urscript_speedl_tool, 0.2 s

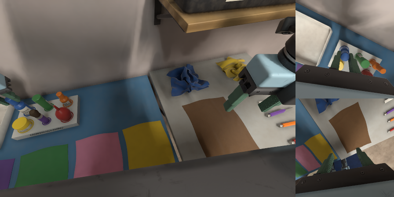R 222 247 148, 0 100 2, 100 0 -1, 70. L -489 384 253, -12 97 20, 89 2 46, 24. Base. Head -8 56. Camera 479, 0 83 56, 100 0 0

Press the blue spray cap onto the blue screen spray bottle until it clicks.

speedl(in_tool([0.000, 0.000, 0.000, 0.00, 0.00, 0.00]), a=5) # right
rq_move(92) # right
speedl(in_tool([-0.001, 0.000, 0.004, 0.00, 0.00, 0.00]), a=5) # left
rq_move(253) # left
set_base([0.000, 0.000, 0.00])
set_head([0.00, 0.00])
